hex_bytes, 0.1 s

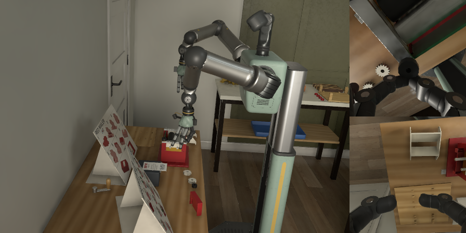R 80 600 2091, 0 100 0, -3 0 -100, 27, tips 0 -23 129, 23 102 129, 0 21 130, -23 102 129. L 107 768 1698, 3 100 -1, 67 -1 74, 0, tips 0 8 140, 23 -88 141, 0 -3 141, -23 -78 145. Base. Camera 909, 2 35 94, 100 -6 0

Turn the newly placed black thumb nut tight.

800800800800800800C9A800800800800800800800800800800800800800800800800800800FFF8008A58638007ED7F08007378AA8007A17CD800800800
